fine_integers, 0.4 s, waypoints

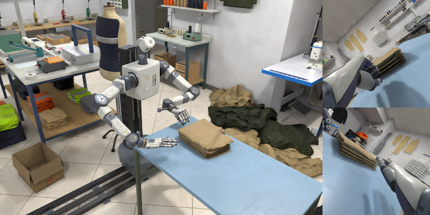R 602 -406 744, 47 39 -79, 61 51 61, 30, tips 56 104 75, 27 144 97, 4 154 102, -17 142 101, -40 124 84. L 515 -80 762, 69 -15 -71, -69 14 -71, 6, tips 17 -34 125, 21 -60 125, 4 -50 122, -13 -65 122, -36 -56 109. Base. Camera 1409 -1430 1725, -56 69 -46, 77 63 0
60231,-40646,74379,11618,24738,8460,3003,5595,10359,7483,2662,14371,9684,434,15354,10209,-1712,14200,10128,-4008,12433,8372,51484,-7978,76241,-15946,19633,-8179,607,1718,-3387,12461,2056,-5961,12500,410,-5028,12189,-1298,-6547,12216,-3556,-5612,10884,0,0,0

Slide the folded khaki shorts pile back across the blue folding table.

60229,-40647,74382,11617,24737,8463,3024,5696,10326,7504,2661,14362,9665,416,15344,10195,-1752,14515,9679,-4045,12423,8434,52951,-8377,75168,-16198,19358,-8066,546,1464,-3443,12394,2053,-5942,12494,411,-5010,12179,-1305,-6589,12239,-3697,-5483,10855,-4,-18,0
